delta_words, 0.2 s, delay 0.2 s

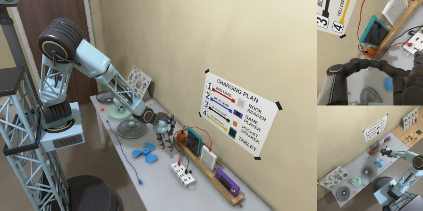R 101 703 899, 60 67 43, -25 67 -70, 0, tips 0 -13 158, 30 120 161, 0 7 160, -30 118 162. Base. Camera 940, 1 52 86, 100 -2 0

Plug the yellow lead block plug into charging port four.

R left 32 down 5 away 63 tipaway 9 cw 10 tipleft 11 open 1t500502499i500493506m500497498r500493505
